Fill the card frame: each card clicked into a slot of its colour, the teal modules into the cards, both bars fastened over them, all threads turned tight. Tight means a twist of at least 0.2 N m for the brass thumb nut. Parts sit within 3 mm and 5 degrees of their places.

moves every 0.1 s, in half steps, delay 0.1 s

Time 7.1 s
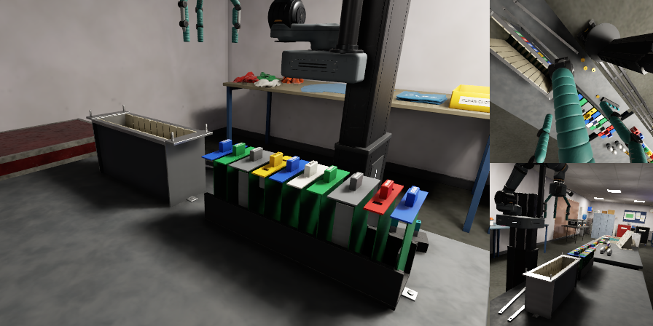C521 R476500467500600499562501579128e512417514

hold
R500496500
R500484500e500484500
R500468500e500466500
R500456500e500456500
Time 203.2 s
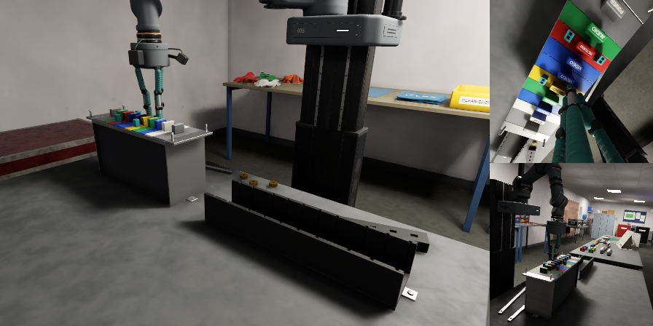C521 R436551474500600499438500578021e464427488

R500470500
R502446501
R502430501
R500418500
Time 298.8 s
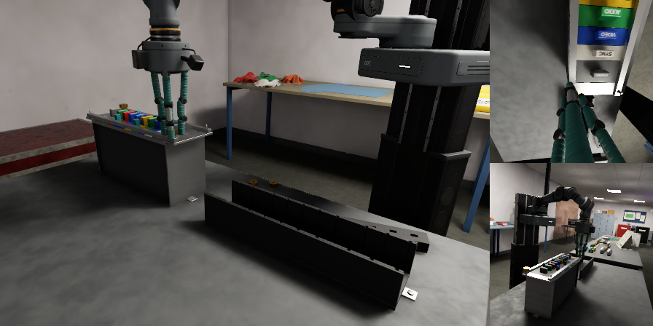C521 R458549428500600500469500595030e510459451

R501500498500392500500
R501500498500390500500
R500500500501390498500
R499500502501390498500
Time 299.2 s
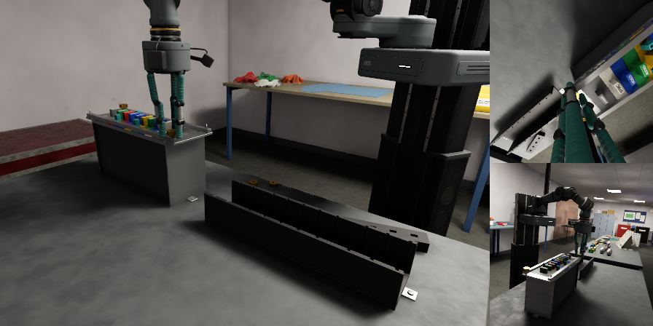C521 R458549428500600500414500551030e510459452

R500500500498390499500e500508509
R500500500498390499500
R501500503500392500500
R501502498500390500500
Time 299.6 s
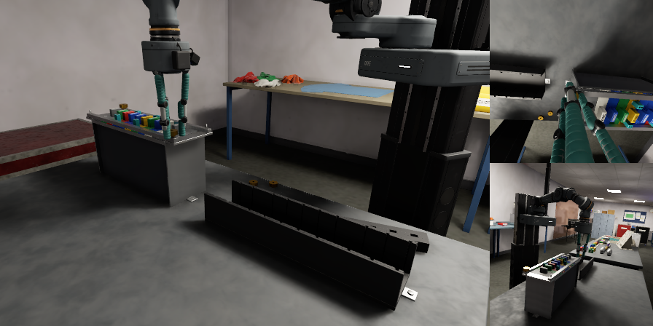C521 R458549428500600500405500470030e510460453

R501500498500390500500
R500500500500390500500
R499500502500398500500
R500500500500436500500
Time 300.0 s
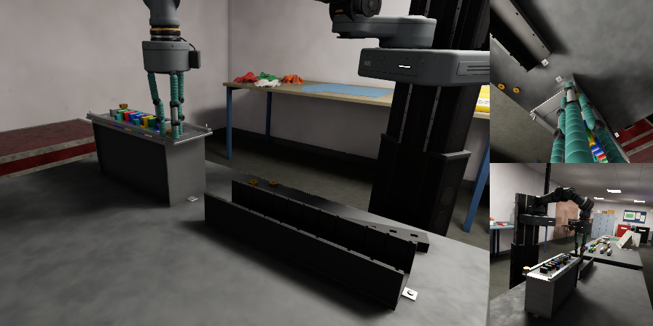C521 R458549428500600500458500409030e510460453

hold
hold
hold
R500500500500504500492
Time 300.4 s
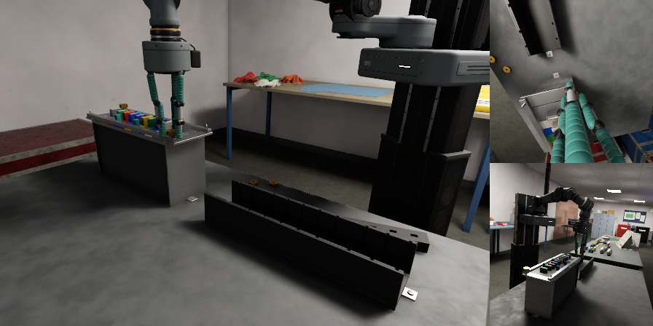C521 R458549428500600500485500401030e510460453

R500500500500512500500
R500500500500550500500
R500500500500590500500
R502500501500608500500
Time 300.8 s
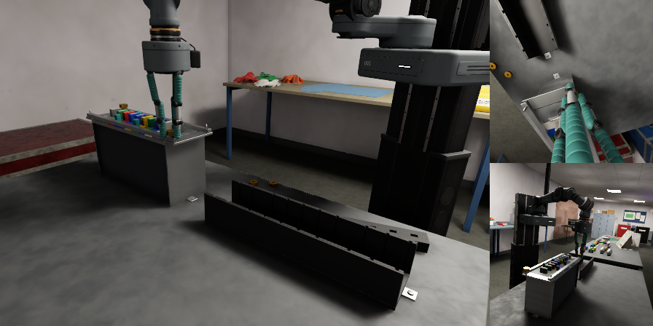C521 R458549428500600500469500405025e510460453

R502500501500610500500e498506504
R502500501501610498500
R502500501500610500500
R502500501500610500500
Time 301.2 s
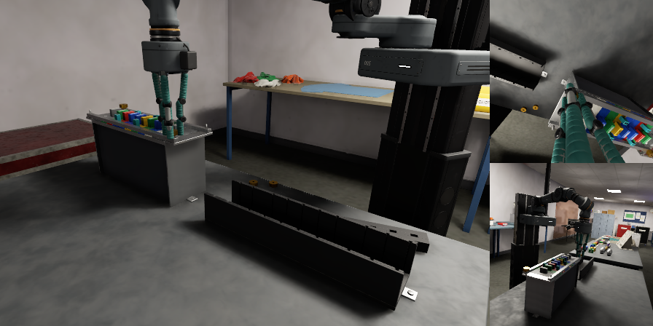C521 R458549428500600500409500459024e510460453

R502500501500610500500
R502500501500610500500
R502500501500610500500
R502498501500610500500
